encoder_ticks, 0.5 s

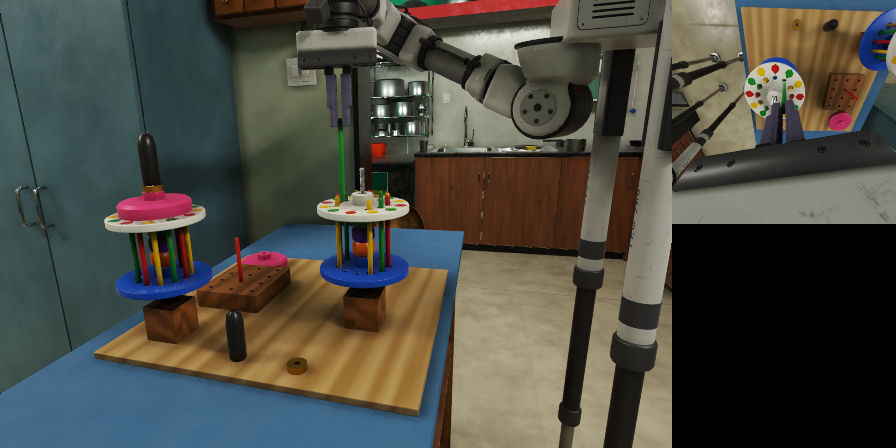R joints 29 114 -69 115 -59 97 -12, 555 228 1162, 0 0 -100, 97 25 0, 7. Torso joints 686. Base. Camera 350 862 1172, 31 -92 -25, -95 -31 -4
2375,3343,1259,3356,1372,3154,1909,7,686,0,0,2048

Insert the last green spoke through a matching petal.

2378,3330,1242,3374,1355,3138,1913,0,686,0,0,2048
